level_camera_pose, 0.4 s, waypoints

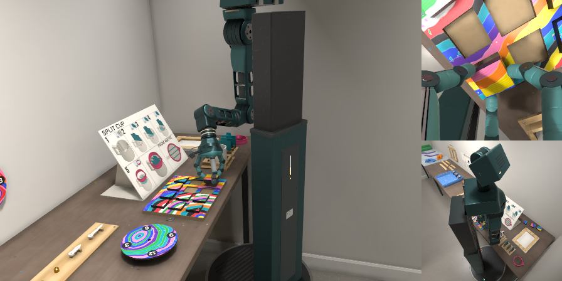R -29 558 1186, 0 100 0, -21 0 98, 50, tips 0 -34 152, 28 16 152, -29 17 152. Base. Camera 602, -2 33 94, 100 6 0
R493639546500600500479500598050t500500500i500500500m500500500 B500500500

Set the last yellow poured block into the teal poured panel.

R493643546500600500478500598036t500510497i496496498m508489496
